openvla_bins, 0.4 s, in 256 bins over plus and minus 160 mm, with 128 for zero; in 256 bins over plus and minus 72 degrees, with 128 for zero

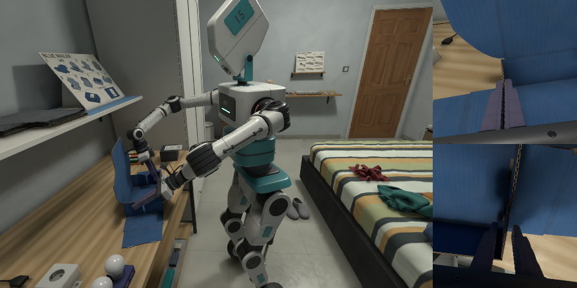R -322 177 1121, 28 87 41, -23 -36 91, 24. L -340 260 883, -85 53 -1, -23 -36 90, 2. Base. Camera 616, -3 -93 -37

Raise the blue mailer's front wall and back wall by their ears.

112 84 120 126 125 135 42 128 128 128 128 128 128 0 128 128 128
